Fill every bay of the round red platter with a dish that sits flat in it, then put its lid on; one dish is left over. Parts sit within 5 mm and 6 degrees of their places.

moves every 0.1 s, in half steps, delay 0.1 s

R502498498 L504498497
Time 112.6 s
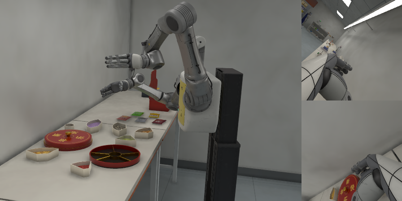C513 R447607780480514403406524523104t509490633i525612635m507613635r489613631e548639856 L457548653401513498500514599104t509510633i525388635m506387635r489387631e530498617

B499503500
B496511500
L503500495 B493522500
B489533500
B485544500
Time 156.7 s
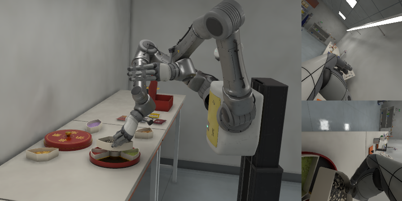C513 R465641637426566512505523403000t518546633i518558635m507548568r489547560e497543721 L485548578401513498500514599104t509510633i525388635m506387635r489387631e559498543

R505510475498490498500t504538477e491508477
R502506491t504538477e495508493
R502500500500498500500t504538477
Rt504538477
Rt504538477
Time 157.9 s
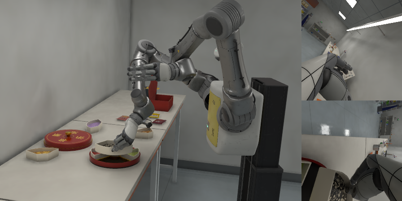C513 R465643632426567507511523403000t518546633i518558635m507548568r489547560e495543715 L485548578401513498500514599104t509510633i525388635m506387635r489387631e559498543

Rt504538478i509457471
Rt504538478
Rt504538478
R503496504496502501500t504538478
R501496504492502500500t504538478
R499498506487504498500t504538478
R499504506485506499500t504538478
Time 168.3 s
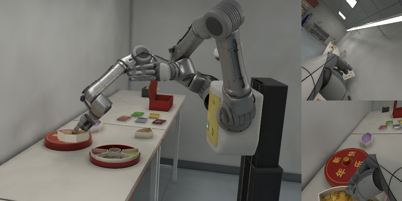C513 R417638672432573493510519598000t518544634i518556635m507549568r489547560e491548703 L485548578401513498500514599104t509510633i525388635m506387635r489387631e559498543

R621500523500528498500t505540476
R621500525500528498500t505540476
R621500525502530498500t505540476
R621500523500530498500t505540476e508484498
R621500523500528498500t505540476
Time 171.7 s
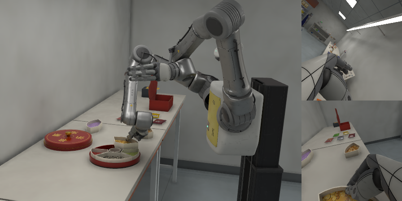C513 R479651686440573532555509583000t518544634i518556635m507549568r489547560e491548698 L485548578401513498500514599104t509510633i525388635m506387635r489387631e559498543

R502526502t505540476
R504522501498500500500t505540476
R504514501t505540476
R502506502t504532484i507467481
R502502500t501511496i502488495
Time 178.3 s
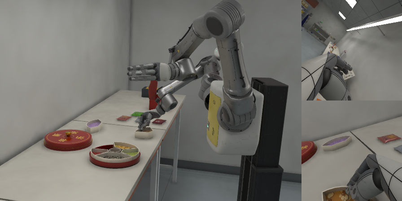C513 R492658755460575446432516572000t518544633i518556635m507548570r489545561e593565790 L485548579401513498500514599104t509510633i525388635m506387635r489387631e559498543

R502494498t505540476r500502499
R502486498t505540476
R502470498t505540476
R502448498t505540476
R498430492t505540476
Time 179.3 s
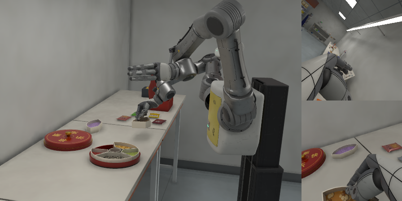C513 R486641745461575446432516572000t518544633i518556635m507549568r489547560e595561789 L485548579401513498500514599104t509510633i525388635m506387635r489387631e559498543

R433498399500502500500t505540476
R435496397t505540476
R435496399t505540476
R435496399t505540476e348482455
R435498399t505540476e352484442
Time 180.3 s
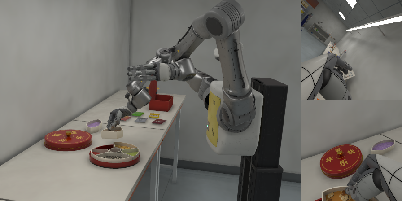C513 R451641694460575447434516573000t518544633i518556635m507549568r489547560e524555769 L485548579401513498500514599104t509510633i525388635m506387635r489387631e559498543

R458506435t505540476e435512442
R476508460t505540476e460510461
R490508480t505540476
R499504494t505540476
Rt505540476
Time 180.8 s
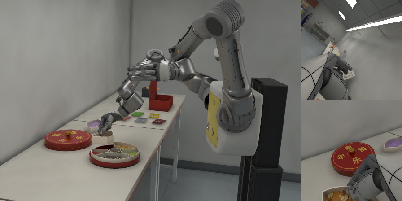C513 R443643682460575447434516573000t518544633i518556635m507549568r489547560e510557756 L485548579401513498500514599104t509510633i525388635m506387635r489387631e559498543

Rt505540477
Rt505540477
Rt505540476
Rt505540476
R502496500500500502500t505540476
R502496500503500504500t505540476
R504498499505502507500t505540476
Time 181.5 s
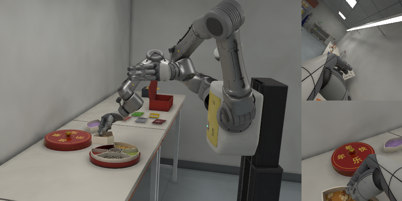C513 R443643682459575447434516573000t518544633i518556635m507549568r489547560e510557756 L485548579401513498500514599104t509510633i525388635m506387635r489387631e559498543

R506502499508502509500t505540477
R505510497508500509500t505540477
R504520497t505540477
R502528500t505540476
R502532502498502500500t504540476
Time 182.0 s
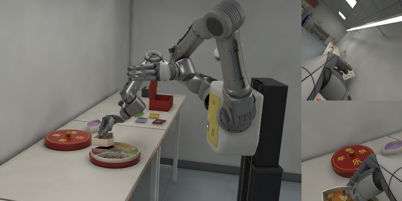C513 R443645682455575451433508574000t518544633i518556635m507549568r489547560e507560754 L485548579401513498500514599104t509510633i525388635m506387635r489387631e559498543

R502530502t504540477
R502530500t504540477
R502528500500500498500t504540477
R502526500t504540476
R502518500t504540476e490510490
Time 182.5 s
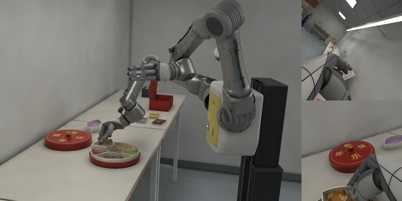C513 R443654682455575451434509574000t518544633i518556635m507549568r489547560e505566753 L485548579401513498500514599104t509510633i525388635m506387635r489387631e559498543

R502510500t504540477
Rt503528487i506470485
R504500499t500507498i501493498
R502498500500498500500t500499500i500501500
hold
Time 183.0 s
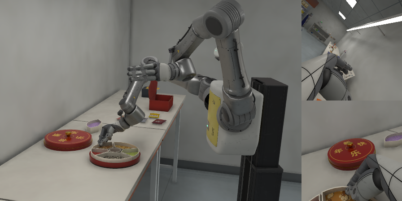C513 R443657682455575451434509574000t517543634i518556636m507549568r489547560e504567752 L485548579401513498500514599104t509510633i525388635m506387635r489387631e559498543

R502498500t500500499i500501499
hold
Rt500498499i500503499
Rt499493500i499509500m500499505r500498504
Rt499492501i499510500m500499504r500497507
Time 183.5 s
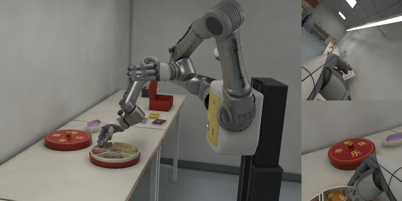C513 R443657682456575451433509574000t517541633i518559635m507549568r489547560e504567753 L485548579401513498500514599104t509510633i525388635m506387635r489387631e559498543

Rt499497501i499504501m500499508r500497507
R502492500t499497501i499503501m500500505r500499506
R502482500t499494500i499505500m500501504r500500504
R502460500t499491500i500509500m500500502r500500503
R500440500t499490500i500510500m499500502
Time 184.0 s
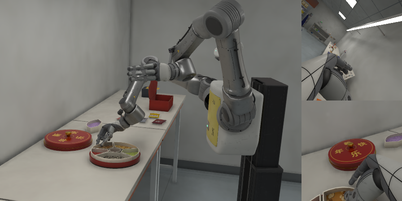C513 R443656682456575451433509574010t516532634i517569636m507548577r489544570e504566753 L485548579401513498500514599104t509510633i525388635m506387635r489387631e559498543

R491438506500504502500t499490500i500511500m499500502
R477454517499510504500t499492500m500500502
R451474532499520506500e499492496
R426488547500528508500i500502500e487506486
R410496559500534510500e480516482
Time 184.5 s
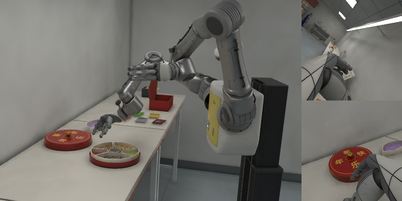C513 R438644686450573454438508578031t513519634i517583636m507547580r489544571e507560755 L485548579401513498500514599104t509510633i525388635m506387635r489387631e559498543

R401496567500536512500e475522476
R400496569501538514500e469526467
R401494567503538514500
R414494558504534511500
R432494546504528509500
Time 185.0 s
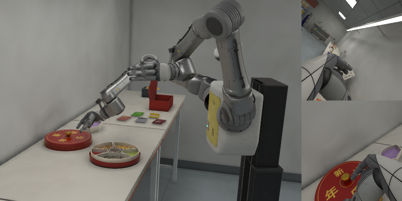C513 R411643703432568472465503594032t513518634i517584636m507547580r489544571e501565748 L485548579401513498500514599104t509510633i525388635m506387635r489387631e559498543

R457498529502518508500
R478498514501510506500
R493498505
hold
hold
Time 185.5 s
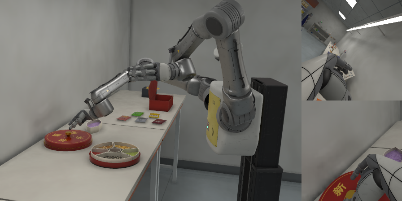C513 R400643710425564483479500598032t513518634i517584636m507547580r489544571e498568744 L485548579401513498500514599104t509510633i525388635m506387635r489387631e559498543

hold
hold
R500502500
R496508499
R491520498
R489532498
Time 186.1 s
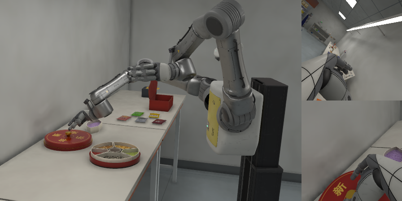C513 R399644710425564483479500598032t513518634i517584636m507547580r489544571e497569743 L485548579401513498500514599104t509510633i525388635m506387635r489387631e559498543

R494536499
R500532498t501503500i500498500
R504522499t501506500i500495500
Rt502509500i500491500
R502500500t502510500i500490500
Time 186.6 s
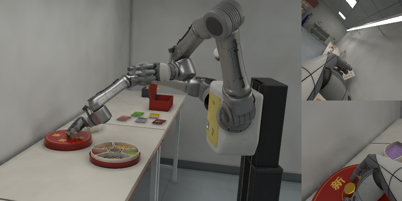C513 R398652710425564484479500598026t514522634i517580636m507547580r489544571e495575741 L485548579401513498500514599104t509510633i525388635m506387635r489387631e559498543

Rt502510500i500489500
Rt501510500i500489500
Rt500500499i500498499
Rt501516495i502482494m500500499r500500498
Rt504533487i506467485m500500496r500500497
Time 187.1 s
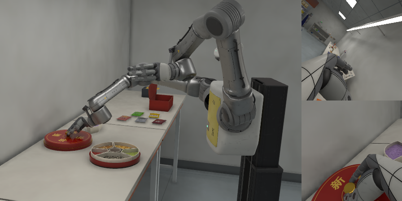C513 R398652710425564484479500598015t515529635i516571636m507547580r489544571e495575741 L485548579401513498500514599104t509510633i525388635m506387635r489387631e559498543

Rt505544479i508458478r500500497
Rt505543479m500500497r500500497
R502496498t506544479i509458477m500500497r500500497
R502488500t505543480i508457477m500500497r500500497
R502474500t505542480m500500497r500500497
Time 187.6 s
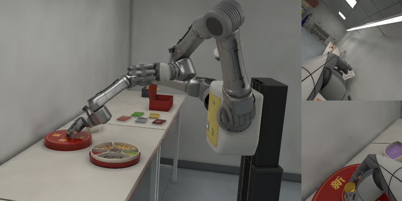C513 R398652710425564484479500598012t515532634i517571635m507548574r489544566e495575741 L485548579401513498500514599104t509510633i525388635m506387635r489387631e559498543

R504448499t505542480m500500497r500501497
R507428495t505542480m500500497r500501497
R518422488t505542480m500500497
R532432477t505542480m500500497r500501498
R555456460t505542480m500501498e507462496
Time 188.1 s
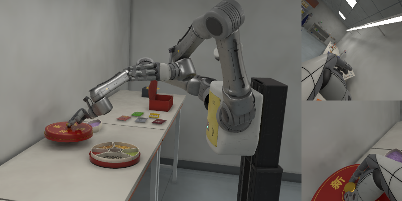C513 R400638709425564484479500598012t515531634i517571635m507548570r489545562e497568743 L485548579401513498500514599104t509510633i525388635m506387635r489387631e559498543

R576480442t505542480r500502499
R592494431t505542480
R598498427t505542480
R599500425t505542480
R599500425t505542479
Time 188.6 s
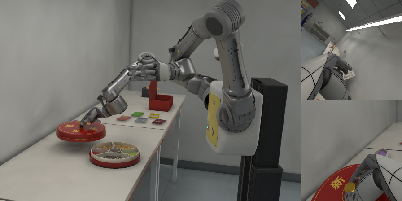C513 R421634694425564484479500598012t515531634i517571635m507549568r489547560e498561741 L485548579401513498500514599104t509510633i525388635m506387635r489387631e559498543

R599498425t505542479
R601500425t505542480
R599500425t505542480i509456476
R599500425t504541480e472492420
R598500427t504542480e477466394
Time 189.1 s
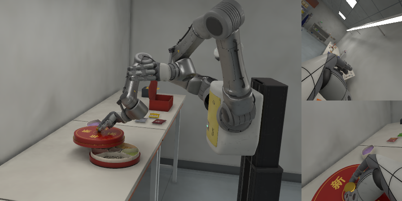C513 R446634676425564483479500598012t516532634i516571635m507549568r489547560e493560731 L485548579401513498500514599104t509510633i525388635m506387635r489387631e559498543

R591502433t504542480e484452379
R573506447t504542480e492462389
R554512463t504542480e495478415
R529512482t504542480e500488447
R513506493t504542480e502490471
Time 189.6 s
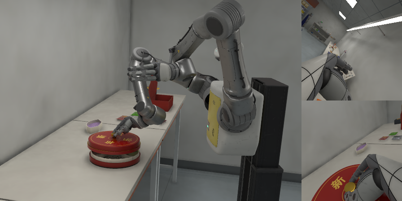C513 R464636662425564484478500598012t516532634i516571635m507549568r489547560e490552705 L485548578401513498500514599104t509510633i525388635m506387635r489387631e559498543

Rt504541480e504490487
Rt504541480
Rt504541480
Rt504542480
R502500502t504542480
Rt503541480
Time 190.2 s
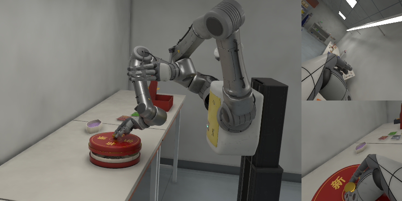C513 R465637661425564484479500598012t516532634i516571635m507549568r489547560e490550701 L485548578401513498500514599104t509510633i525388635m506387635r489387631e559498543

Rt503541480
R502498502502500500500t503541480e502494489
R502504500t503541480e502494481
R502512500502500500500t503541480e501496475
R504520501t503541480e498506480
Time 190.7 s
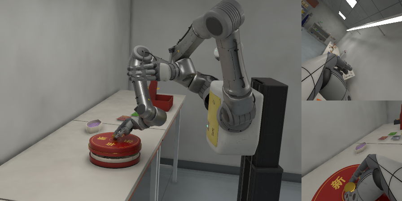C513 R465638662425565484479499598012t516532634i516571635m507549568r489547560e491549699 L485548578401513498500514599104t509510633i525388635m506387635r489387631e559498543

R504526501t503541480i509455476e495518483
R502530502t503541480
R502528502t503541480
R502524502t503541480
R502518502t503541480
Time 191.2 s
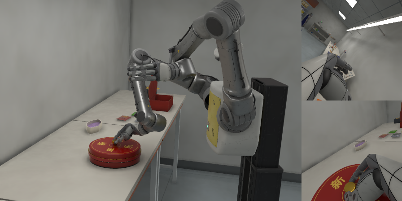C513 R465645661425565484479499598012t516532634i517571635m507549568r489547560e489553694 L485548578401513498500514599104t509510633i525388635m506387635r489387631e559498543

R502510502t503541480
Rt503541480
Rt501522492i504475491
R502502502t500499500i500499500
Ri500501500
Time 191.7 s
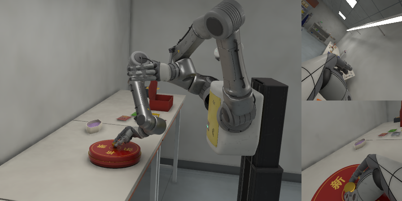C513 R465648662425565484479499598013t515531634i517571635m507549568r489547560e488556694 L485548578401513498500514599104t509510633i525388635m506387635r489387631e559498543

hold
Rt500501500i500501500
Rt500500499
Rt500496500i500504500m500500501
Rt499491500i500509500m500499505r500498505
Rt498489500i500511499m500498508r500497507
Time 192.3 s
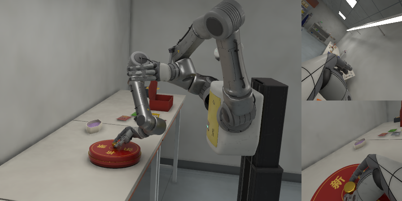C513 R465648661425565484479499598020t515527634i517576636m507549569r489547561e488556694 L485548578401513498500514599104t509510633i525388635m506387635r489387631e559498543

R503500504t499492500i500507499m500499508r500497507
Rt499497500i499502500m499500506r500499506
hold
Rm500500502
Ri500499500r500500501
Rm500500501
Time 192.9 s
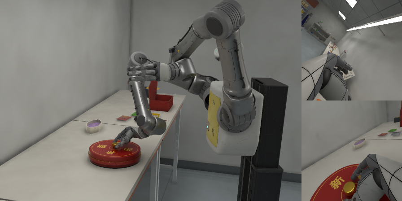C513 R465649662425565484479499598032t513518634i516584635m507547580r489543571e488556694 L485548578401513498500514599104t509510633i525388635m506387635r489387631e559498543

hold
R502496502500498500500t499498500i500502500
R502488502t499494500i500506500
R502476502t498491500i500509500
R500452502
R499432506
R496426519
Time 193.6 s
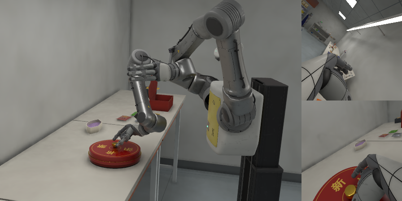C513 R465644662426565484478499597044t512510634i516592635m507547580r489543571e490552696 L485548578401513498500514599104t509510633i525388635m506387635r489387631e559498543

R489432537
R478440562i500501500
R470446584e543448595
R466448596
R468448594
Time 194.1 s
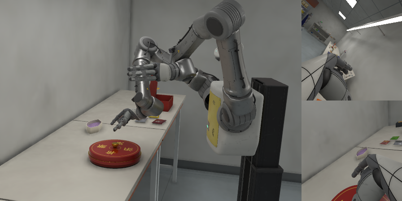C513 R460627673426565484478499597046t512508634i516594635m507547580r489543571e498537713 L485548578401513498500514599104t509510633i525388635m506387635r489387631e559498543

R474458573
R483472550
R493486524
hold
hold
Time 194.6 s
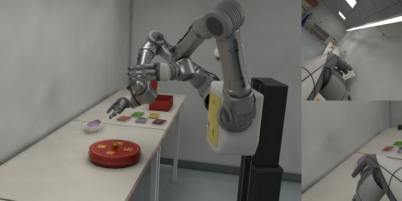C513 R454619690426565483477499597046t512508634i516594635m507547580r489543571e509531732 L485548579401513498500514599104t509510633i525388635m506387635r489387631e559498543

hold
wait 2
R502498500
hold
R502496498
hold
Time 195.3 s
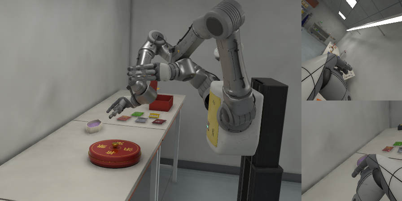C513 R454619690426565484478499597046t512508634i516594635m507547580r489543571e509531732 L485548579401513498500514599104t509510633i525388635m506387635r489387631e559498543

hold
hold
hold
hold
hold
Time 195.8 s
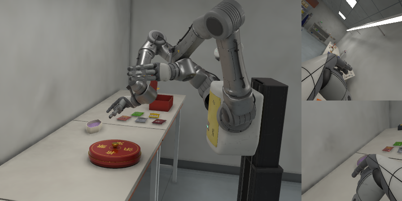C513 R454618690426565484478499597046t512508634i516594635m507547580r489543571e509531732 L485548579401513498500514599104t509510633i525388635m506387635r489387631e559498543

hold
hold
hold
hold
hold
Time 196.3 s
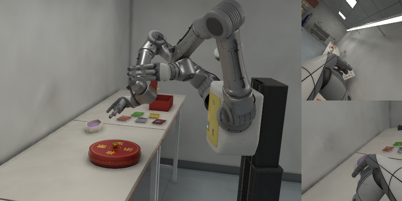C513 R454618690426565484478499597046t512508634i516594635m507547580r489543571e509531732 L485548579401513498500514599104t509510633i525388635m506387635r489387631e559498543

done
